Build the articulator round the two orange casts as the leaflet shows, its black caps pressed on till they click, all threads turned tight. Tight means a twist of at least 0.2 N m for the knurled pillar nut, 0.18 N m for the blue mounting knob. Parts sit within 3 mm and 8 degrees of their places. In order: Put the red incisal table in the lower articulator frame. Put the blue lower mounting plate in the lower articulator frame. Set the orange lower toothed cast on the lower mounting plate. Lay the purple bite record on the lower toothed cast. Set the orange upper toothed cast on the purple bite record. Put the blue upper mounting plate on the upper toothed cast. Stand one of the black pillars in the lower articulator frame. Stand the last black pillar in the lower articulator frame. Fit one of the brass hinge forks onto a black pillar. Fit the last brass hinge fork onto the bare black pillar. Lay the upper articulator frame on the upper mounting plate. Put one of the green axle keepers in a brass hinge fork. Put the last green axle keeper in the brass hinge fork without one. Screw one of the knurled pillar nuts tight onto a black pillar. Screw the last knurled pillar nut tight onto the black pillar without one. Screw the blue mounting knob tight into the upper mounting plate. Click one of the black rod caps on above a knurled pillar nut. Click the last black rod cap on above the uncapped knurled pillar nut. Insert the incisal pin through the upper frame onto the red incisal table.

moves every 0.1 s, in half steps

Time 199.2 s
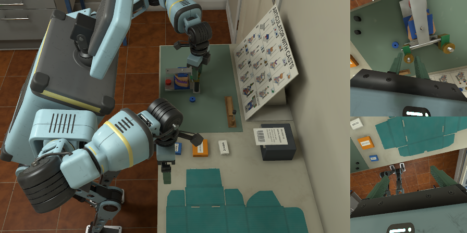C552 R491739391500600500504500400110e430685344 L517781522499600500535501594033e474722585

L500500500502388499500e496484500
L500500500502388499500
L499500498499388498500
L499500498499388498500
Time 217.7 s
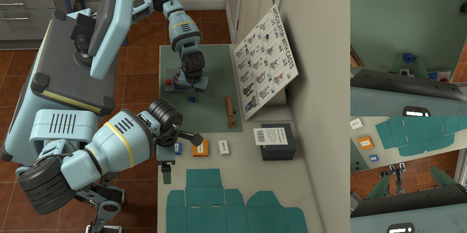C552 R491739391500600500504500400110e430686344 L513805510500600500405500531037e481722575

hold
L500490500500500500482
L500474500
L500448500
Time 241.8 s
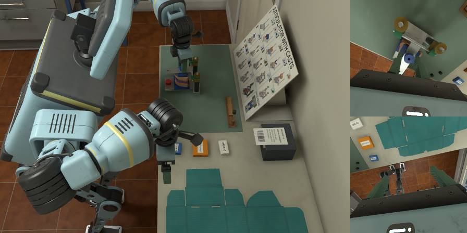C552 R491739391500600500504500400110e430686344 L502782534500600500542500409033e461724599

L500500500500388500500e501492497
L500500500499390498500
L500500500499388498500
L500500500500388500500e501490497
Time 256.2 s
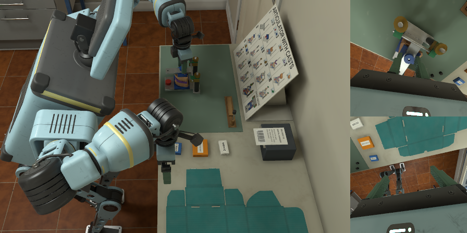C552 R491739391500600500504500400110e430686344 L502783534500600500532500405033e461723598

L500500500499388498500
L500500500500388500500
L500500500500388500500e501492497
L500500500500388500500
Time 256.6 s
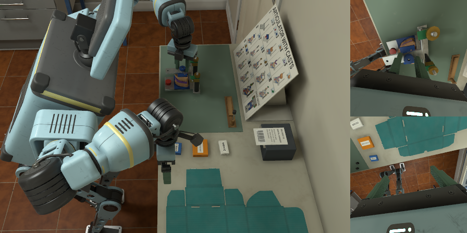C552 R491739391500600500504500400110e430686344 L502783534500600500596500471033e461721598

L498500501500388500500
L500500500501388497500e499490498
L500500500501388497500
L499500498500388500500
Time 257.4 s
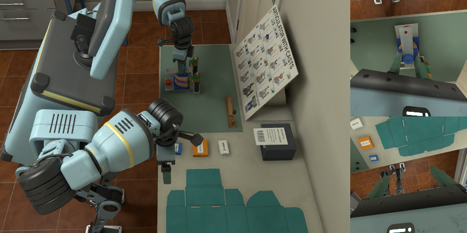C552 R491739391500600500504500400110e430686344 L502783533500600500527500596033e460718597

L500500500500390500500
L500500500500388500500
L500500500500388500500e498486497
L500500500502388499500
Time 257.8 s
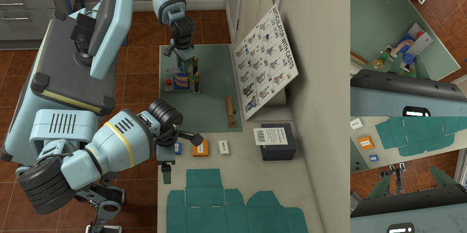C552 R491739391500600500504500400110e430686344 L502783534499600500437500578033e460716597

L500500500502388499500
L500500500500388500500
L500500500499400498500e498490497
L500500500499424498500
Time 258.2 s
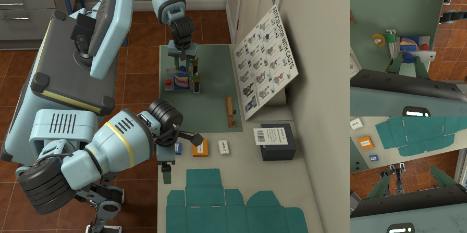C552 R491739391500600500504500400110e430686344 L502783534500600500401500512033e460714596

L499500498500452500467
L500500500500478500500
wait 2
L498504501
L498512501
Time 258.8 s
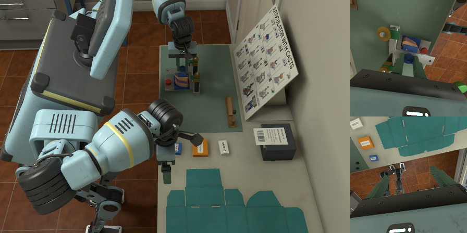C552 R491739391500600500504500400110e430686344 L502783533500600499400500496023e459713596

L498516501501514502500
L498516501501536502500
L498516501501564502500e503506501
L498516501499590503500e503508501
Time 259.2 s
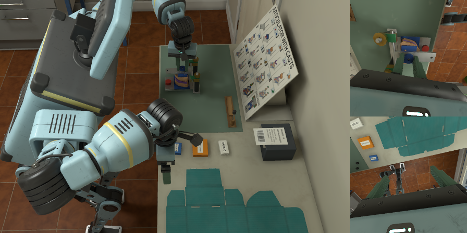C552 R491739391501600500504500400110e430686344 L502783533500600500403500522023e460714596

L498516501499606503500e502512503
L497516502501612502500e504516502
L497516502501612502500e504514502
L497516502501612502500e502514503
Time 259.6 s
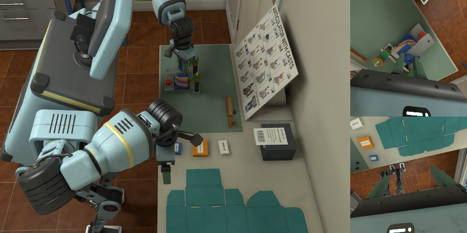C552 R491739391501600500504500400110e430686344 L502783533500600500449500586023e460716597

L498516501501614502500e504514502
L498516501502614503500e506514501
L497516502502612503500e504514502
L497516502501612502500e500514504
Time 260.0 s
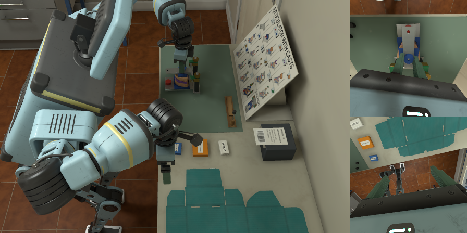C552 R491739391500600500504500400110e430686344 L502783533500600500520500598023e460718597

L497516502501614502500e503512501
L497516502502614503500e502512503
L499516503502604503500e502512503
L499516503502592503500e504510500
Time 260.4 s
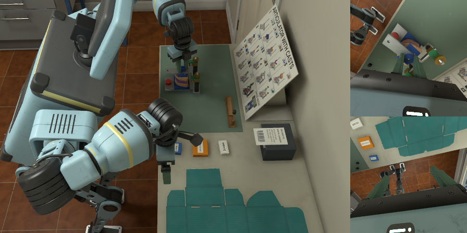C552 R491739391501600500504500400110e430686344 L502783533501600500590499544023e461719597

L499516503501574502500e501508502
L498516501501556502500
L498516501501546502500
L499516503501544502500
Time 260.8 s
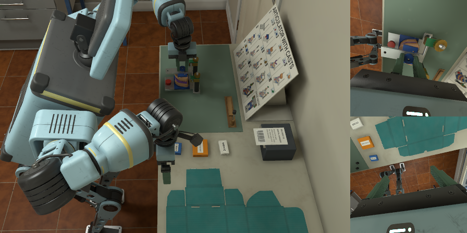C552 R491739391500600500504500400110e430686344 L502783533501600500600499500023e461720598

L499516503499544503500
L499516503501542502500
L498516501501542502500
L498516501501544502500
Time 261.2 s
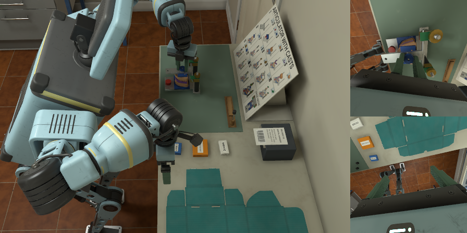C552 R491739391501600500504500400110e430686344 L502783533501600500595499469023e460721598

L498516501501544502500e502502499
L498516501501544502500
L498516501501544502500
L498516501499544503500
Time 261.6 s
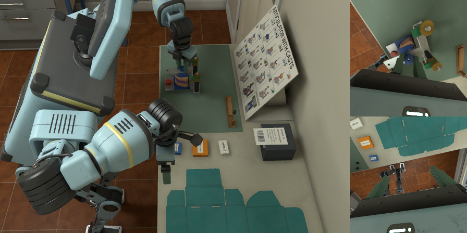C552 R491739391501600500504500400110e430686344 L502784533502600500583499444023e460721598

L498516501499538503500
L498516501501526502500
L498516501501518502500
L498514501501518502500
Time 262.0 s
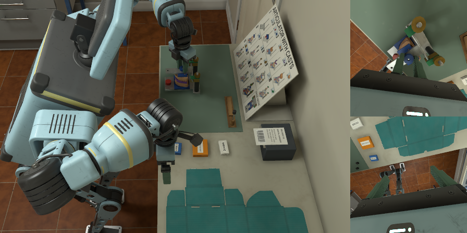C552 R491739391501600500504500400110e430686344 L502784533501600500568499426023e461722598

L498514501501518502500
L498514501499518503500
L498514501499518503500
L501500502500500500500
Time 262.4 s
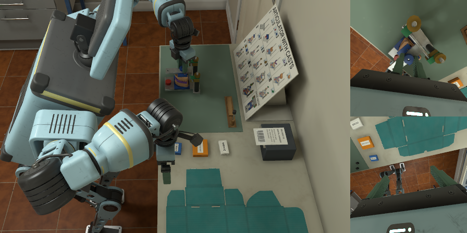C552 R491739391501600500504500400110e430686344 L502784533501600500559499419023e461722598

hold
hold
hold
hold
L500502500500502500500
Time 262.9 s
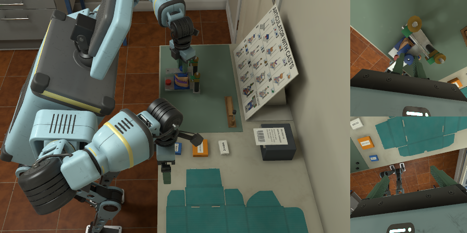C552 R491739391500600500504500400110e430686344 L502784533501600500561499421023e460722598

L500502500500510500500
L500502500500518500500
L502502499500516500500
hold
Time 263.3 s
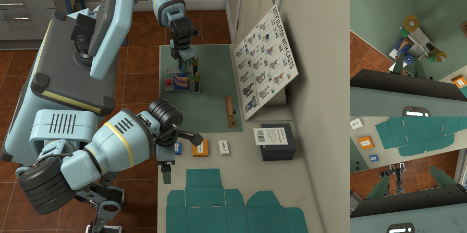C552 R491739391501600500504500400110e430686344 L502784533501600500555499416023e461723598

hold
L500502500500504500511
hold
L500500500
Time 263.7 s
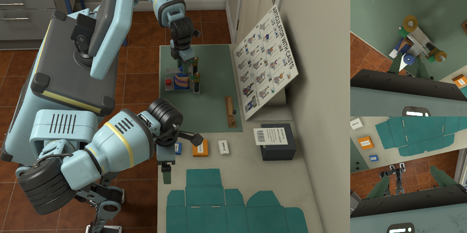C552 R491739391500600500504500400110e430686344 L502784533501600500553499415034e461723598

L500500500500500500500
L500496500
L500480496500498500500
L497464488500496500493
L485470462
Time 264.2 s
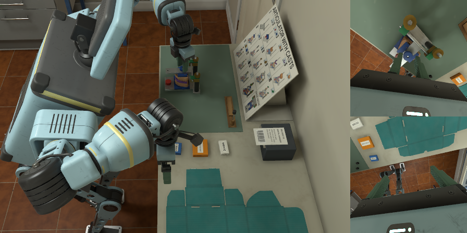C552 R491739391500600500504500400110e430686344 L502780532501600500555499416027e461721598

L474486433e534476464
L467508407e551476446
L462526392e565486428
L459540386e571496414
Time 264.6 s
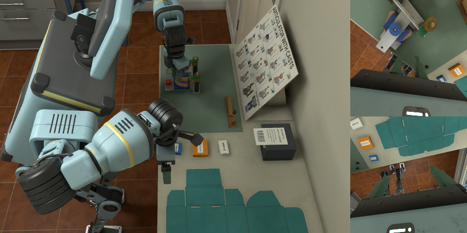C552 R491739391500600500504500400110e430686344 L495780513501600500555500416027e472717586

L460546388e569502407
L462552396498502501500
L465556408
L478552438
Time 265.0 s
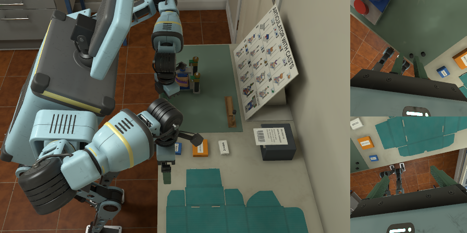C552 R491739391500600500504500400110e430686344 L488790493500600500554500416027e485719566

L490544469
L496526490
L499508498
hold
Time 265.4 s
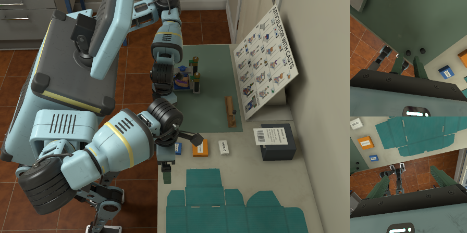C552 R491739391500600500504500400110e430686344 L485798487500600500554500416027e488723561

hold
L500508500
L498518501
L498528501
L500534500e505512492
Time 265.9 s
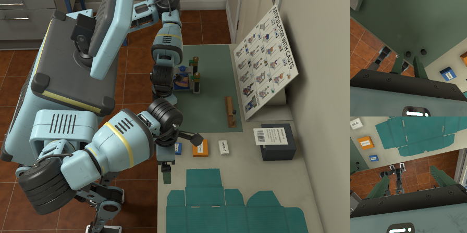C552 R491739391500600500504500400110e430686344 L485801487500600500554500416027e489725561

L500528500
L500518500500500500482
L500510500
L500504500
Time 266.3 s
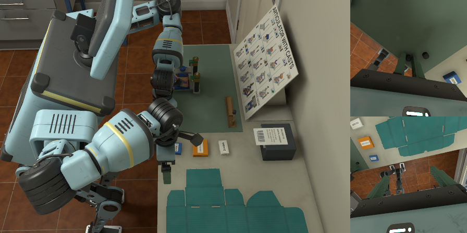C552 R491739391500600500504500400110e430686344 L485806487500600500554500416014e489727560

hold
hold
L500500500500500500494
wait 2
L500482500
L502460503
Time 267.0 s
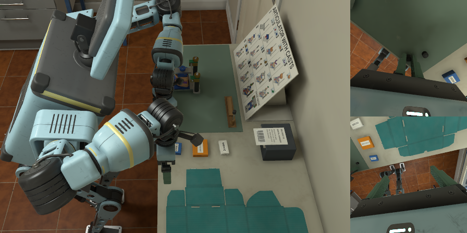C552 R491739391500600500504500400110e430686344 L485804487500600500554500416014e489726561

L508438516
L517424534
L531426561
L544434584e450474582
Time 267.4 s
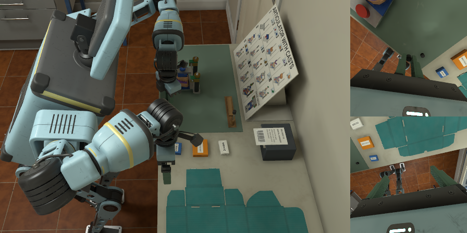C552 R491739391500600500504500400110e430686344 L490787497500600499554499416014e483719570

L549446597e444484583
L553456602501500502500e444496576
L554466603e445506570
L555470605500500500500e448508559
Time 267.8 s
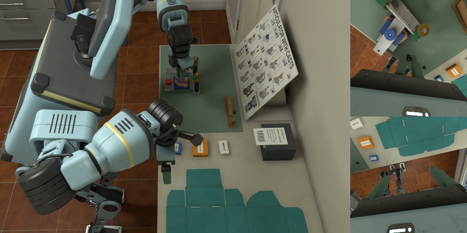C552 R491739391501600500504500400110e430686344 L502778519499600499554499416014e471718588

L556472607500500500500e449504551
L555474605
L550480594
L539488577
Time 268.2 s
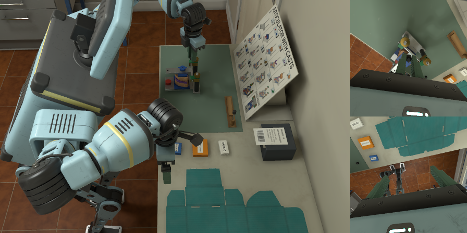C552 R491739391500600500504500400110e430686344 L512773539499600498554499416014e461719597

L527498549
L514506526500500500500
L506506510
hold
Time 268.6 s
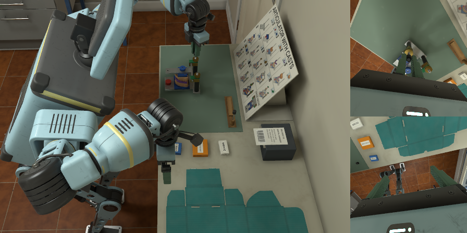C552 R491739391500600500504500400110e430686344 L516774546499600499554499416014e459721599

hold
L500500500
hold
L500502500
L501506497
L501508497502500499500
L501508497
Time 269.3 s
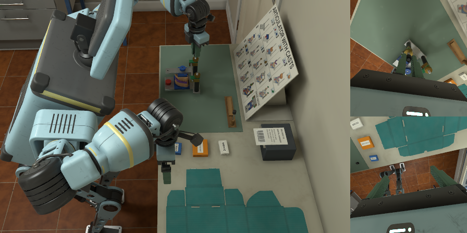C552 R491739391500600500504500400110e430686344 L516774546499600499554499416014e460721599

L500508500
L502510503
L502510503
L500510500
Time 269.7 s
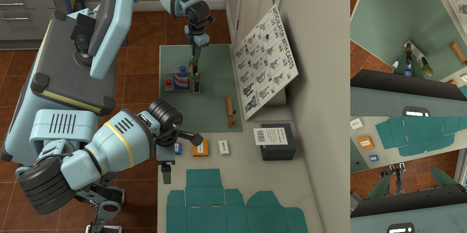C552 R491739391500600500504500400110e430686344 L516777546500600499554500416014e460722599

L500508500
L500508500
L502508499
L502510499
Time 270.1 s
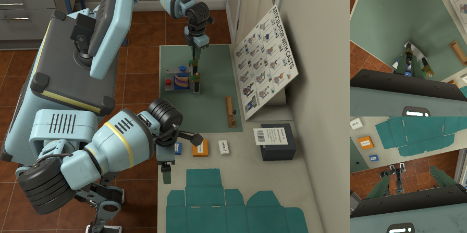C552 R491739391500600500504500400110e430686344 L516778546500600499554500416014e460723599

L502514499
L502518499
L502516499
L502510499
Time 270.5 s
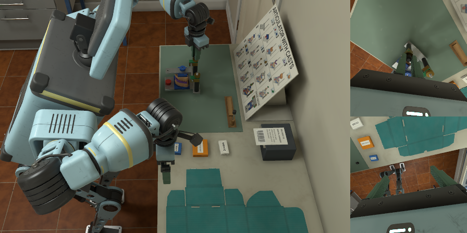C552 R490739391501600500504500400110e430686344 L516778546500600500554500416014e460723599

L502506499
L502502499e501492497
hold
hold
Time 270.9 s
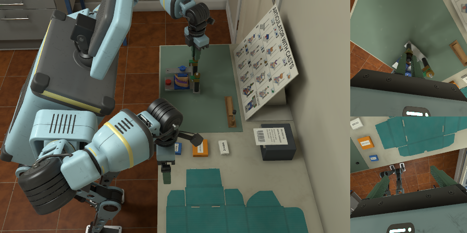C552 R491739391500600500504500400110e430686344 L516778546500600500554500416014e460722599

L502500499
hold
hold
L502500499500500500510
L502500499500500500508
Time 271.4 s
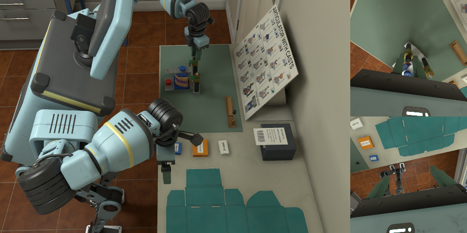C552 R491739391500600500504500400110e430686344 L516778546500600500554500416023e460722599

hold
hold
L499490498
L499470498
L495458484500500500505
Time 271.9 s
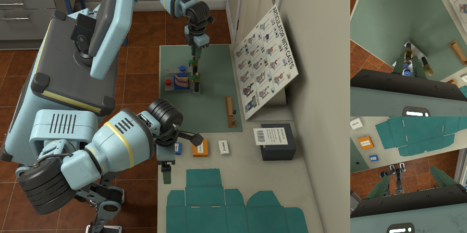C552 R491739391500600500504500400110e430686344 L516776546500600500554500416022e460721598

L486462459
L477480430
L469502406e536480463
L465522392
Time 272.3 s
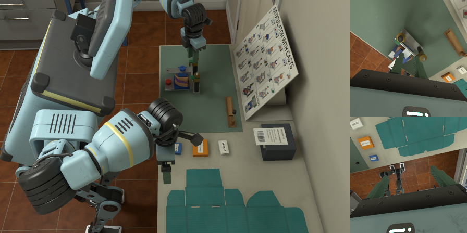C552 R491739391500600500504500400110e430686344 L513771535500600500554500416027e465717593

L464534390
L465540392500500500500
L465544392e555498430
L465546392e553500424
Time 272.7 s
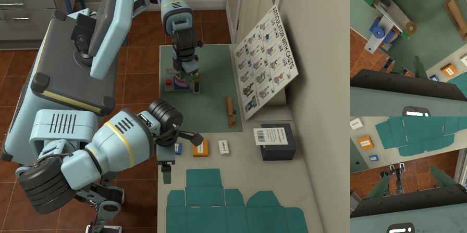C552 R491739391500600500504500400110e430686344 L504779508499600500554500416027e477716579

L464548395499500498500e552508417
L466552401e548516415
L470554408e542520417
L477552430e531524433
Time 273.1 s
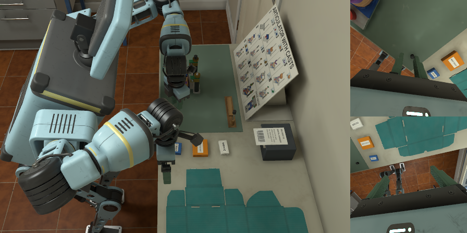C552 R491739391500600500504500400110e430685344 L496791486500600500554500416027e488719561

L486544459e518522458
L495530484
hold
L500502500
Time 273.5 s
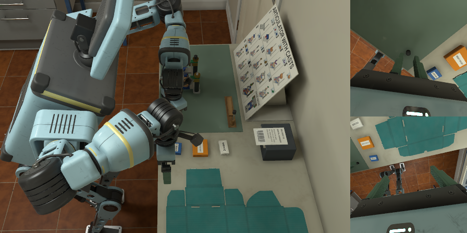C552 R491739391500600500504500400110e430686344 L494797480500600500554500416027e490722555

hold
hold
L500508500
L500518500
L498530501
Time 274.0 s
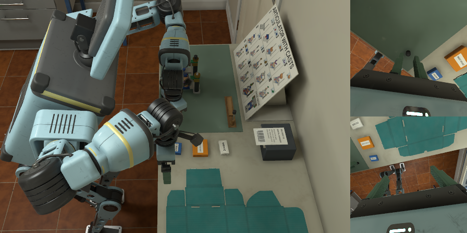C552 R491739391500600500504500400110e430686344 L494798480500600500554500416027e490724555

L498536501
L500530500
L502520499500498500483
L500510500
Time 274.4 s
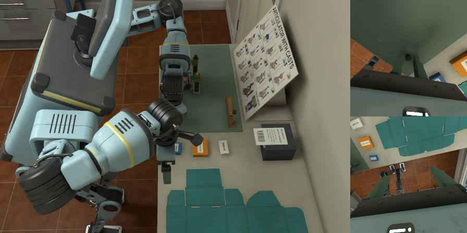C552 R491739391500600500504500400110e430686344 L494805480500600500554500416026e491727554

L500504500500500500500
L500500500500500500494
hold
L501500502500500500494
hold
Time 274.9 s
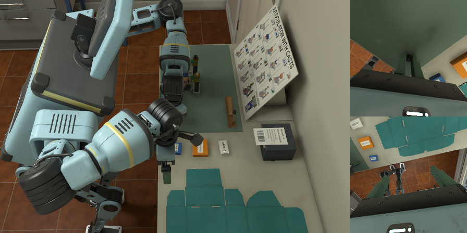C552 R491739391500600500504500400110e430686344 L494806480500600500555500416014e491728554

hold
hold
L500484500
L502466503
L511446521
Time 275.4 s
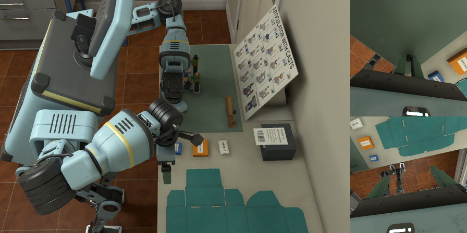C552 R491739391500600500504500400110e430686344 L495801481500600500555500416014e491726555

L521434541e478460544
L534432561
L543434575
L546442584
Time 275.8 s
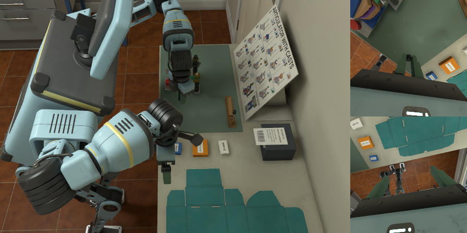C552 R491739391500600500504500400110e430686344 L501788493500600500555500416014e485719567

L549446588
L549450588501500502500
L547454586e463488550
L543462575500502500500e468490539
